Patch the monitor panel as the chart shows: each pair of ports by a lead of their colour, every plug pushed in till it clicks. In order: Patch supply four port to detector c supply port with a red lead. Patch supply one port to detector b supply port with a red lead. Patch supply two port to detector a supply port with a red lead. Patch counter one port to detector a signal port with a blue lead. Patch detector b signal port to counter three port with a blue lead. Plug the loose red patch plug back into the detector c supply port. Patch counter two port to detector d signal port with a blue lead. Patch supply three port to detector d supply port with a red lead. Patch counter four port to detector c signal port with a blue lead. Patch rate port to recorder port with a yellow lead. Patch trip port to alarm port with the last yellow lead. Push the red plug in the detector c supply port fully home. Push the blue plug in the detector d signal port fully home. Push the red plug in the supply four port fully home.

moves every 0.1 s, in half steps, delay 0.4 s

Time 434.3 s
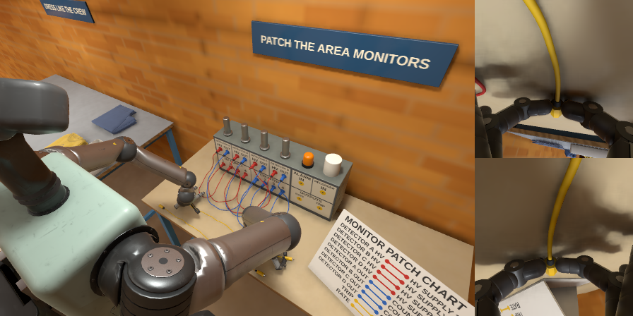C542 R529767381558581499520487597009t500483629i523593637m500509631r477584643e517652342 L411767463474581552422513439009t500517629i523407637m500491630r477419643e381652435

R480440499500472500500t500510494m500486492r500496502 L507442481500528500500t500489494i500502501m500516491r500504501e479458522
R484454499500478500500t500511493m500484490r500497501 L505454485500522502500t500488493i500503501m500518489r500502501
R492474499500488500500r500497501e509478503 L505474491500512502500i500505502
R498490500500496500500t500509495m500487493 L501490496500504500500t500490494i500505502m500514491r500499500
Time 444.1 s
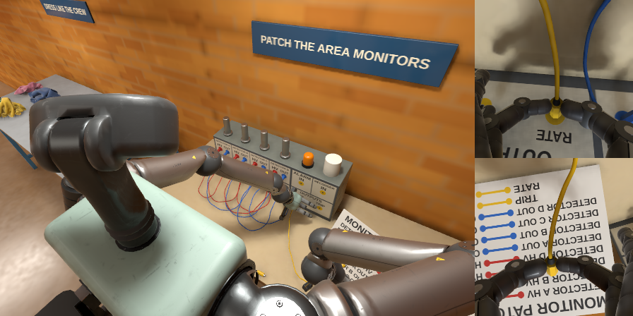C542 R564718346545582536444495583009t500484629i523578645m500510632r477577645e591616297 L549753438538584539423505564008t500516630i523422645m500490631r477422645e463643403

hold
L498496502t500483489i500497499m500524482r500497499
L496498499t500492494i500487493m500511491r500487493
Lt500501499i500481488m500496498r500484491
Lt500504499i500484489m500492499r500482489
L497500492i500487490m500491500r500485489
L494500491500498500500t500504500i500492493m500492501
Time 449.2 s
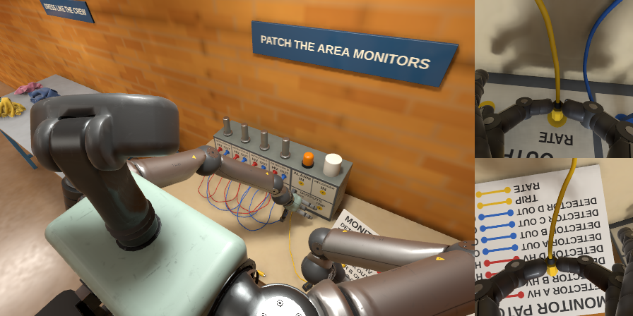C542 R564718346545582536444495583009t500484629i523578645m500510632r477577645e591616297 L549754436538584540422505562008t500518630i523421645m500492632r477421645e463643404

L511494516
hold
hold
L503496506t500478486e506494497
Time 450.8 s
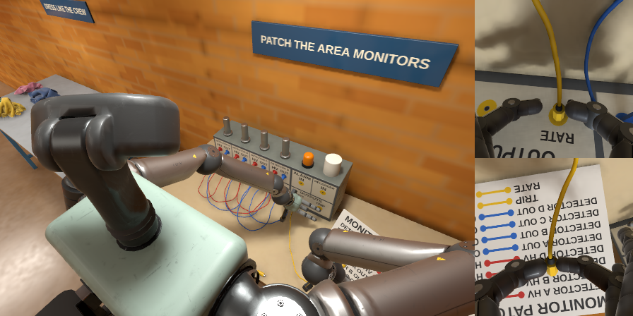C542 R564718346545582536444495583009t500484629i523578645m500510632r477577645e591616297 L549753436538584540422505563023t500521629i523400631m500480630r477401632e463642404

L475462472i500497497r500496496
L466458459i500499499
L461452450
L457454442t500500501r500496496e477466528
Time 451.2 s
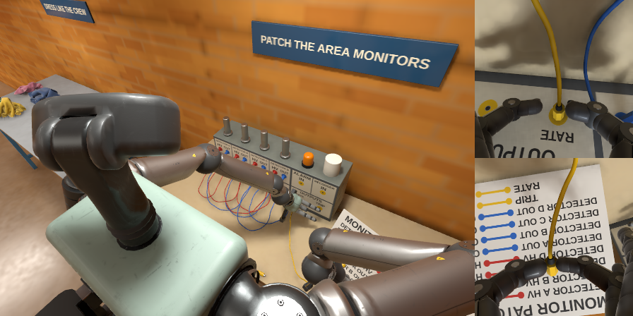C542 R564718346545582536444495583009t500484629i523578645m500510632r477577645e591616297 L548752435538584540422505563024t500521628i523400631m500480630r477401633e463641405

L457456442e481470522
L460458444e481478518
L468466457r500496496e486484513
L476476470
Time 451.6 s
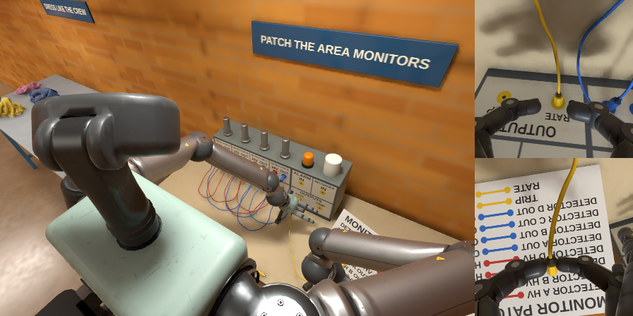C542 R564718346545582536444495583009t500484629i523578645m500510632r477577645e591616297 L542743427538583540422506563026t500523628i523397629m500479630r477402633e456634413

L487488484
L495496495
Lr500496496
hold
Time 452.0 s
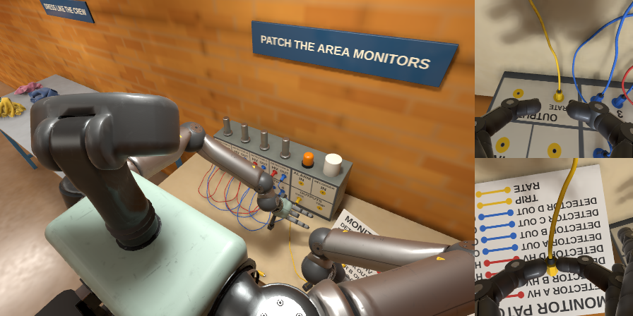C542 R564718346545582536444495583009t500484629i523578645m500510632r477577645e591616297 L534735416538583540422506563026t500523629i523397629m500479630r477402633e452629417

Lr500494494
hold
R489496506500498500500 L486498502500498500500
R477496520500496500500 L471498507500494500500r500496496
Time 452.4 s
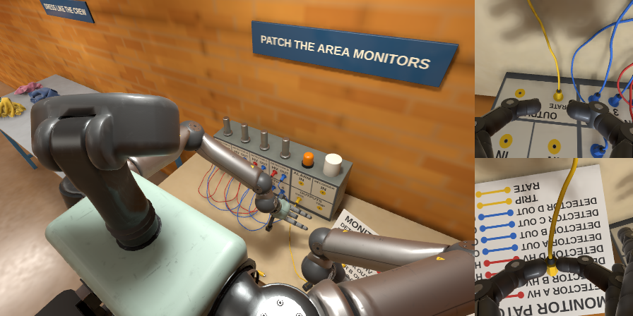C542 R564718346545582536444495583009t500484629i523578645m500510632r477577645e591616297 L533733414538584540422506563026t500523629i523397629m500479630r477402633e451628418

R461496541500492500500m500487493 L446496516500488500500
R440496565500486500500 L417496523502484498500
R427494582500482500500e457506593 L397496528502480498500e435494525
R422492591498482500500 L386498532500478500500e431492524
R433494595498482500500 L388496532500476500500r500496496e427494523
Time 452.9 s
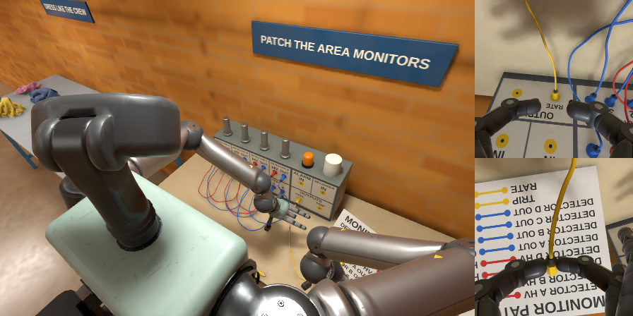C542 R563718348544582537443495582009t500484629i523578645m500510632r477577645e590617300 L530733414537584541421505561026t500523629i523397629m500479630r477401632e449628419

R448496598500480500500 L387496530502476500500e422498518
R469498593500482502500m500486491 L387496528502476500500e418494516
R489498577500486502500t500511493m500483489 L387496528502476500500e419490512
R506500568500486502500t500513492m500481487 L389496529502476502500r500496496e422488509
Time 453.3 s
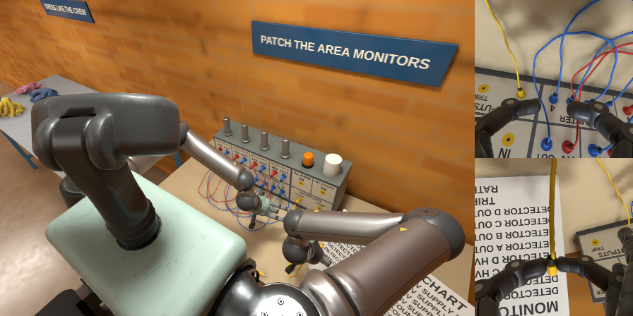C542 R549717365539582541433495574009t500484629i523578645m500510632r477577645e581618319 L510733421532583546413506549026t500523629i523397629m500479630r477402633e435627424

R519502576500486502500t500514491m500478485 L385496530500476502500e413488503
R531504576500486502500t500516489m500476482 L387496530500476500500e404490496
R540506564500486500500t500517488m500474480 L386496532502476500500e392498486
R546510555500488500500 L385498530502478502500r500494494
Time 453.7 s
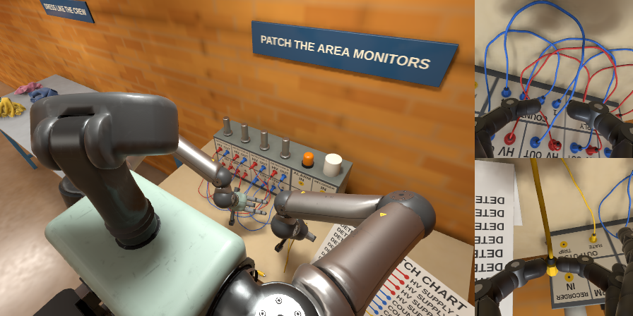C542 R541718385534583545425495566009t500484629i523578645m500510632r477577645e576618327 L485732428524583551406506533026t500523629i523397629m500479630r477402633e417626428

R551516550500490502500 L385496528502478502500e391496470
R551524548502492502500 L391494529502478500500r500496496e396492463
R544528545502494502500 L399496526500478500500r500496496e411488465
R535528539 L418496520500482500500e431494465
